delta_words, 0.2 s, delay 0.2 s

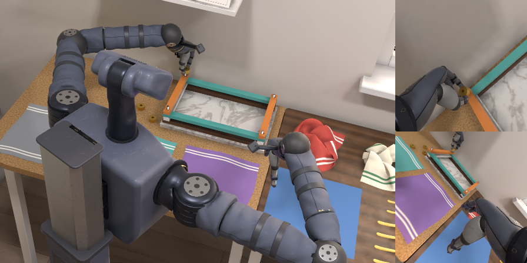R 309 1213 1144, 0 100 0, -4 0 100, 96, tips 15 -12 123, 21 106 124, 4 106 125, -13 107 122, -28 104 102. L 58 1259 1650, 0 100 0, -45 0 -89, 11, tips 15 -28 124, 15 -64 125, 6 -45 62, -10 -43 56, -22 -42 51. Base. Camera 2144, 5 69 72, 100 -8 0

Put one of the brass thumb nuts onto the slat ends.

R right 0 L left 1 down 4 close 11t501485495i502514496m500500500r500500500l500500500
